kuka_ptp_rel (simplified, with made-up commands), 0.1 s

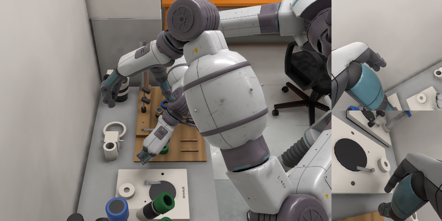R joints 91 25 -90 109 -150 64 -146, 680 127 926, 35 -16 -92, 57 82 7, 14, tips 21 34 153, 23 82 155, 9 54 93. L joints 101 51 -41 112 67 -108 45, 676 267 1347, 0 0 -100, -100 0 0, 119, tips 22 14 152, 30 -130 154, 6 -130 154. Torso joints 498. Base. Camera 618 868 1893, 0 -71 -70, -100 1 0

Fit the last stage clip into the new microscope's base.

R: PTP_REL {A1 1.07, A2 3.12, A3 -0.95, A4 0.90, A5 2.50, A6 -3.29, A7 -4.41}
R: GRIP(14.3)
